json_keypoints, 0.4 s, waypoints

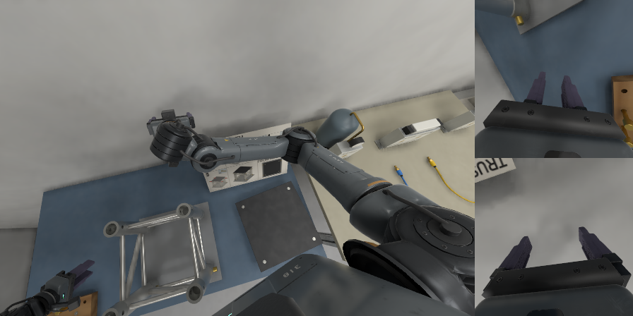R 580 2 1158, 77 -7 -63, 22 96 16, 94. L 346 548 868, 35 -25 -90, -64 64 -42, 34. Base. Camera 209 -27 1612, 32 -18 -93, -49 -87 0
{"right": {"points": [487.0, 10.4, 1233.9, 567.4, -52.5, 1148.9, 592.3, 57.0, 1167.7]}, "left": {"points": [304.6, 578.1, 976.6, 329.2, 565.3, 856.8, 363.6, 531.1, 879.5]}, "base": [0.0, 0.0, 0.000]}

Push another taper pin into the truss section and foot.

{"right": {"points": [486.9, 10.3, 1234.0, 567.4, -52.6, 1149.0, 592.2, 56.9, 1167.7]}, "left": {"points": [239.8, 628.0, 1010.7, 290.1, 653.1, 901.4, 315.9, 608.5, 916.2]}, "base": [0.0, 0.1, 0.000]}
